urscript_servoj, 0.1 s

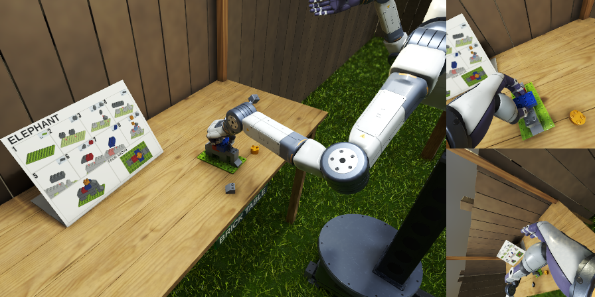R joints 33 33 -10 133 -120 66 -62, 498 -83 482, 16 98 7, 90 -12 -41, 96, tips 15 -12 123, 21 106 124, 4 106 125, -13 107 122, -28 104 102. L joints 0 56 -5 96 61 -49 20, 527 425 89, 6 -30 -95, -99 -15 -1, 25, tips 14 -26 124, 23 -66 125, 6 -66 125, -10 -42 56, -22 -42 51. Torso joints 754. Base. Camera -49 1059 735, 53 -58 -62, -73 -68 0
servoj([0.5675, 0.5740, -0.1729, 2.3260, -2.0974, 1.1509, -1.0903]) # right
rq_move(0) # right
set_thumb([0.015, -0.012, 0.123]) # right
set_index([0.021, 0.106, 0.124]) # right
set_middle([0.004, 0.106, 0.125]) # right
set_ring([-0.013, 0.107, 0.122]) # right
set_little([-0.028, 0.104, 0.102]) # right
servoj([0.0055, 0.9787, -0.0825, 1.6710, 1.0568, -0.8518, 0.3531]) # left
rq_move(187) # left
set_thumb([0.014, -0.026, 0.124]) # left
set_index([0.023, -0.066, 0.125]) # left
set_middle([0.006, -0.066, 0.125]) # left
set_ring([-0.010, -0.042, 0.056]) # left
set_little([-0.022, -0.042, 0.051]) # left
set_torso([0.754])
set_base([0.000, 0.000, 0.0000])

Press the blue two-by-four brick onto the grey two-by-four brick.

servoj([0.0028, 0.9747, -0.0846, 1.6807, 1.0444, -0.8530, 0.3645]) # left
rq_move(227) # left
set_thumb([0.017, -0.058, 0.112]) # left
set_index([0.021, -0.050, 0.120]) # left
set_middle([0.005, -0.051, 0.119]) # left
set_little([-0.021, -0.042, 0.051]) # left
